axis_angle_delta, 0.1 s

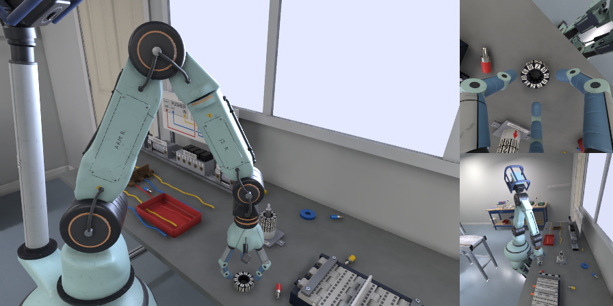R 230 -215 51, -1 0 -100, -13 99 0, 68, tips 0 -42 147, 36 21 147, -37 21 146. Base. Camera -276 -576 655, 71 58 -40, 64 -77 2

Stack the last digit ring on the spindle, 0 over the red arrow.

position: 0.0 -0.1 -0.4; gripper: 6.9; thumb: 0.0 0.0 0.0; index: 0.0 0.1 0.0; middle: 0.0 0.0 0.0
base: 0.0 0.0 0.0
